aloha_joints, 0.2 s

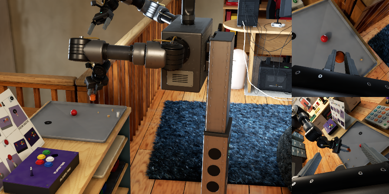R joints 97 47 -67 92 -67 36 -84, 569 -180 1298, 8 82 -57, 87 -33 -36, 110. L joints 94 13 -110 108 -47 -29 -45, 543 -13 1004, 43 -39 -81, -67 -75 0, 23. Torso joints 820. Camera -294 1952 1784, 25 -90 -36, -96 -27 0
[1.642, 0.233, -1.919, 1.892, -0.815, -0.511, -0.777, 0.21, 1.701, 0.821, -1.176, 1.602, -1.166, 0.625, -1.473, 1.00, 0.820]

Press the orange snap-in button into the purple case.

[1.653, 0.364, -1.937, 1.985, -0.847, -0.561, -0.710, 0.00, 1.703, 0.820, -1.176, 1.601, -1.167, 0.625, -1.471, 1.00, 0.820]
